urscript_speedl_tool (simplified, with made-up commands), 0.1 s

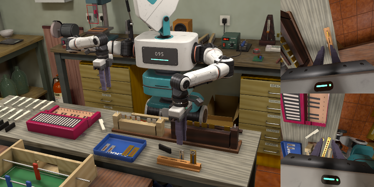R -238 723 1722, 0 100 0, 43 0 90, 37. L 112 784 1239, -1 100 0, -50 -1 -86, 24. Base. Camera 906, -3 41 91, 100 8 0

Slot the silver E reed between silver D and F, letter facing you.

right: speedl(in_tool([0.000, 0.000, 0.000, 0.00, 0.00, 0.00]), a=5)
right: rq_move(181)
left: speedl(in_tool([0.002, 0.000, 0.031, 0.00, 0.00, -0.05]), a=5)
left: rq_move(206)
set_base([0.000, 0.000, 0.00])
